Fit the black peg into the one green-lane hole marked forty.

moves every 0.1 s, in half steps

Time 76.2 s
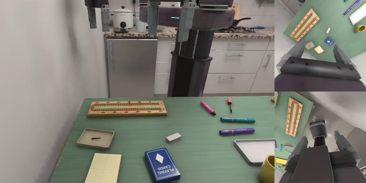C528 R462526433500600500435500576094e491418472 L521520362500600500565500424094e552414400

R501498501 L501498501
R501504501 L500504503
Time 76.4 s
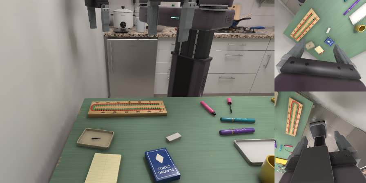C528 R462526433500600500435500576094e491418472 L521520362500600500565500424094e552414400

R500518503e499520499 L500516503e499518499
R500534503e500536500 L501532501e500536500
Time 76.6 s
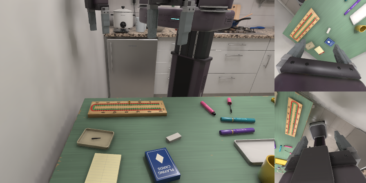C528 R462529433500600500435500576094e491420471 L521523362500600500565500424094e551415400

R501544501e499544499 L501546501e499546499
R501548501e498546496 L500548503e497546497
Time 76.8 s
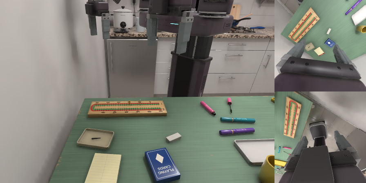C528 R462533433500600500435500576094e491425471 L521528362500600500565500424094e551420400

R503546503e497544497 L500544503e497544497
R500540503e500542500 L501540501e499540499
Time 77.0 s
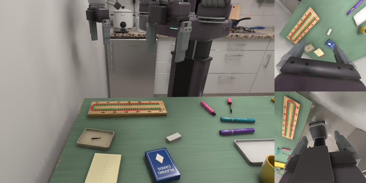C528 R462540433500600500435500576094e491430471 L521534362500600500565500424094e551425399

R500536503e500540500 L503536503e500540500
R501526501e502534504 L503528503e503536505
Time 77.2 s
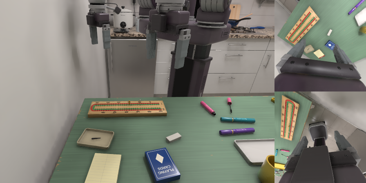C528 R462544433500600500435500576094e491435471 L521538362500600500565500424094e551430399

R501512501e503520505 Le503522505
hold
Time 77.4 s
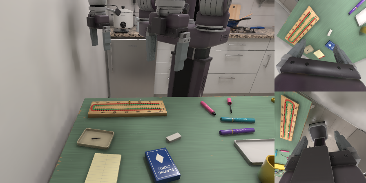C528 R462545433500600500435500576094e491437472 L521539362500600500565500424094e552432400

L500498503
hold
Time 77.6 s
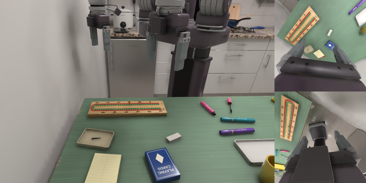C528 R462545433500600500435500576094e491437472 L521539362500600500565500424094e552432400

hold
L478512494500488500460
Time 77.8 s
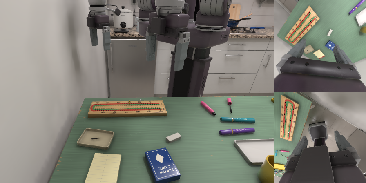C528 R462545433500600500435500576094e491437471 L520539362500600500566500425094e552432400

L455528487500474500460
L436542478500454500460
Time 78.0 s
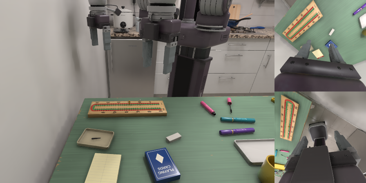C528 R462545433500600500435500576094e491437471 L514543360500600500575500434054e548436398

L423550475500436500460
L426550475497428500468
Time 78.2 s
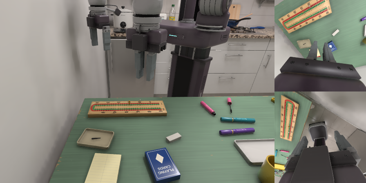C528 R462545433500600500435500576094e491437471 L506549357501600501590499456020e541442394

L436546478497426500500
L445542483499426501500
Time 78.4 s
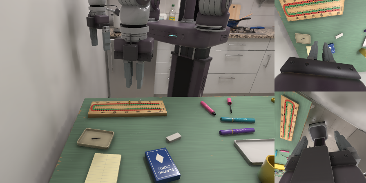C528 R462545433500600500435500576094e491437471 L499554354501600501598499483020e536449391

L451542486497426503500
L457540486496426502500
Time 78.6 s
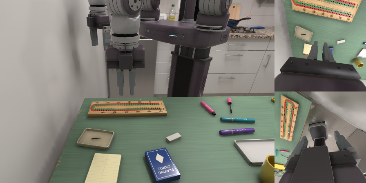C528 R462545433500600500435500576094e491437472 L494559353501600500599499511020e532455389

L459538485499426501500
L461536487499424501500
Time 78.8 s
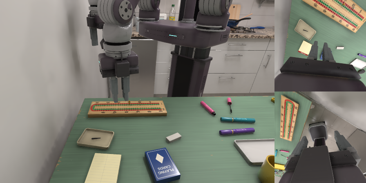C528 R462545433500600500435500576094e491437472 L489563351501600501592499539020e529461388

L464536489497424500500
L468538491497426500500
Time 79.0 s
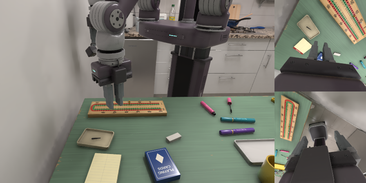C528 R462545433500600500435500576094e491437472 L485568350502600501577498564020e526467387

L471538490499426501500
L474538490499426501500
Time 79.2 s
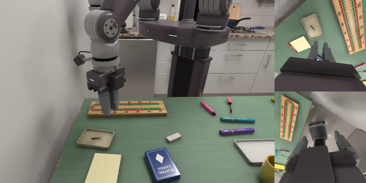C528 R462545433500600500435500576094e491437472 L482572348502600501556498583020e524473386

L475542492497426500500
L477544493497424500500
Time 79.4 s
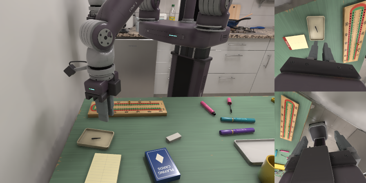C528 R462545433500600500435500576094e491437472 L479577347502600501531498595020e522479385

L478546494497426500500
L484546497496436502500
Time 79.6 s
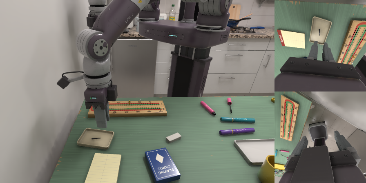C528 R462545433500600500435500576094e491437472 L477582347502600501504499600020e521486384

L490542496496450502500
L494534498499470501500
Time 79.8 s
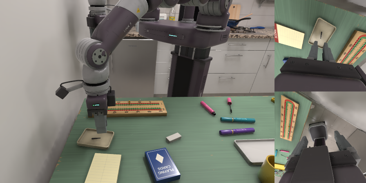C528 R462545433500600500435500576094e491437472 L476587346502600501487500599020e520492384

L497528500499488501500
L499520501499496501500
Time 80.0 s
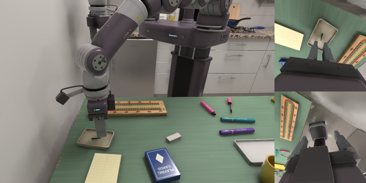C528 R462545433500600500435500576094e491437472 L475590346501600500484500599020e520495384

L501510501
hold
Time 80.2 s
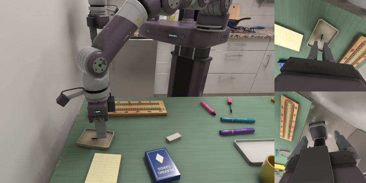C528 R462545433500600500435500576094e491437472 L476591346501600500484500599020e520497384

L501498501
hold
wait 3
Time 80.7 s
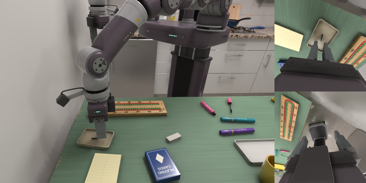C528 R462545433500600500435500576094e491437472 L475591346501600500484500599020e520497384

L503496503
hold
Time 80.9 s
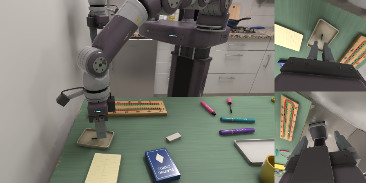C528 R462545433500600500435500576094e491437472 L476591346501600500484500599020e520496384

L503496503
hold
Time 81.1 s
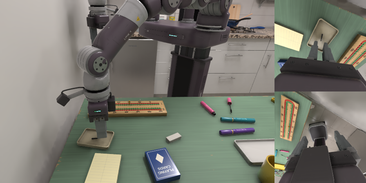C528 R462545433500600500435500576094e491437472 L476590346501600500484500599020e520496384

hold
hold
L500500503500500500490
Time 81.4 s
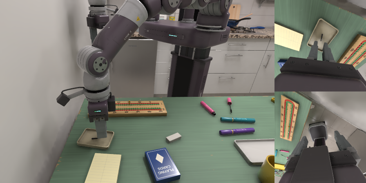C528 R462545433500600500435500576094e491437472 L476591346501600500484500599020e520496384

L500506503
L500508503
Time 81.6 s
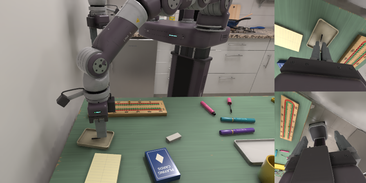C528 R462545433500600500435500576094e491437472 L476592346501600501484500599010e520497384

L500508503
L500508503
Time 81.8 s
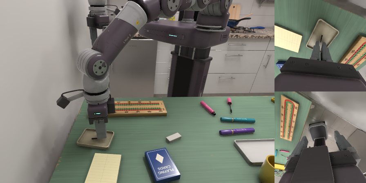C528 R462545433500600500435500576094e491437472 L475593346501600500484500599010e520498384

L501510501
L501510501
